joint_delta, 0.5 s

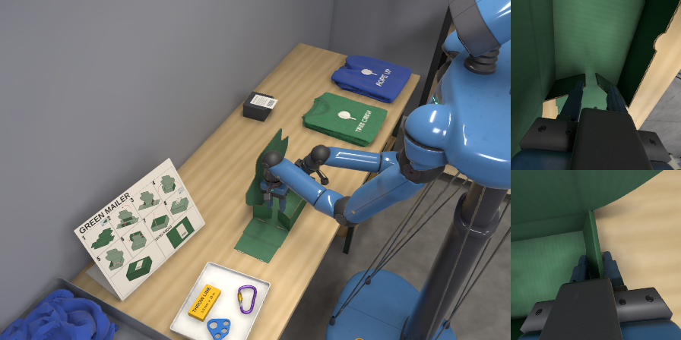R joints -20 4 89 -15 -69 20, 542 -107 819, 47 -9 -88, 0 -99 11, 28. L joints -14 21 78 2 -106 -75, 525 96 863, -11 0 -99, -99 0 11, 42. Torso joints 727. Base. Camera 37 1213 2230, 33 -64 -70, -88 -47 1

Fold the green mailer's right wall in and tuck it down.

R512498502502500486488 L501497488500512499501 B500500500
